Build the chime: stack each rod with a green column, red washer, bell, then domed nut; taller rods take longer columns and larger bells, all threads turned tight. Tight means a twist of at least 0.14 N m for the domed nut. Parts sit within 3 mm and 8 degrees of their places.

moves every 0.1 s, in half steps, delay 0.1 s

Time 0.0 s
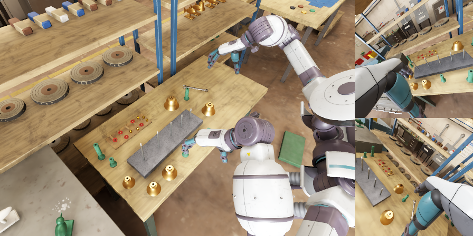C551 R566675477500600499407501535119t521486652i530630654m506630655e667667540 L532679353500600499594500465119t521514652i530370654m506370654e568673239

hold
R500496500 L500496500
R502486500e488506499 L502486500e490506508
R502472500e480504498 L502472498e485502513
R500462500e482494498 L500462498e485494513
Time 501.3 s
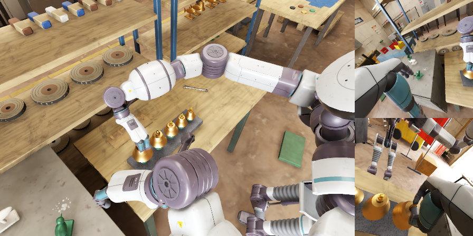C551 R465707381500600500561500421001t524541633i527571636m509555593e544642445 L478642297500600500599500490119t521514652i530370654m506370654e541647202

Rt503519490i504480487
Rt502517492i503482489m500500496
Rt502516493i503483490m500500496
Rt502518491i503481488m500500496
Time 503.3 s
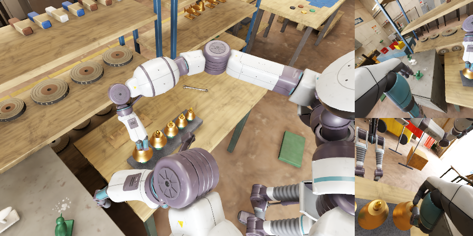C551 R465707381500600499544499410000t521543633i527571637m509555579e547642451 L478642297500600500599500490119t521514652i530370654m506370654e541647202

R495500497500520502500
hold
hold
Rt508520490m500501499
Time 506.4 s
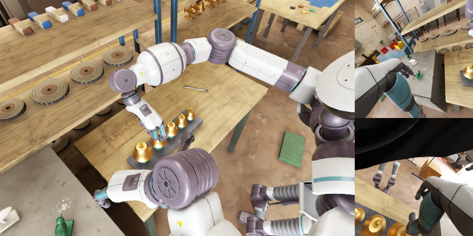C551 R481682378499600499572500431027t524525634i525591635m509554592e550629454 L477642297500600500599500490119t521514652i530370654m506370654e541647202

R532490495501472496500
R521492497501480496500
R513496497500488498500
hold
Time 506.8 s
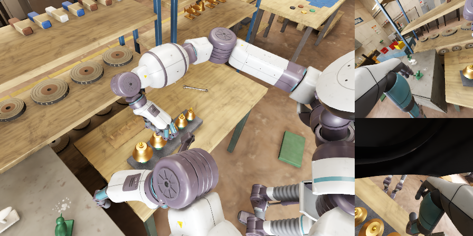C551 R488680376500600499585500447026t524526634i525591635m509554593e550628453 L477642297500600500599500490119t521514652i530370654m506370654e541647202

R502500500
R502500500
hold
hold
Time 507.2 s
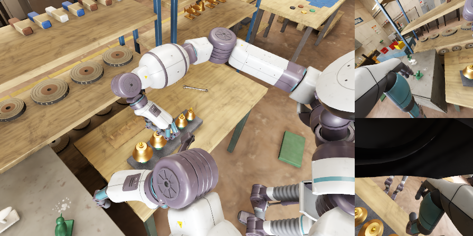C551 R489680376500600499586499449026t524526634i525591635m509554593e550628453 L477642297500600500599500490119t521514652i530370654m506370654e541647202

hold
hold
hold
hold
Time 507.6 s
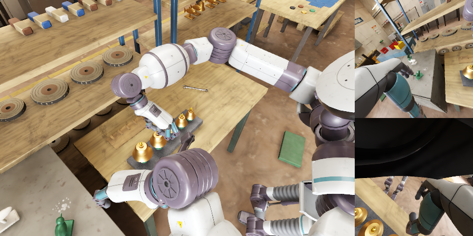C551 R489680376500600499586499449026t524526634i525591635m509554593e550628453 L477642297500600500599500490119t521514652i530370654m506370654e541647202

hold
hold
hold
hold
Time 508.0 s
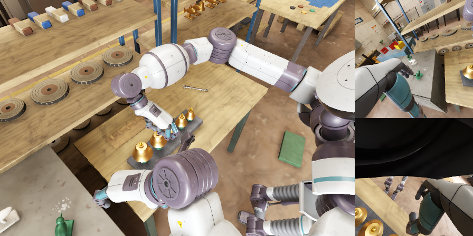C551 R489680376500600499586499449026t524526634i525591635m509554593e550628453 L477642297500600500599500490119t521514652i530370654m506370654e541647202

done
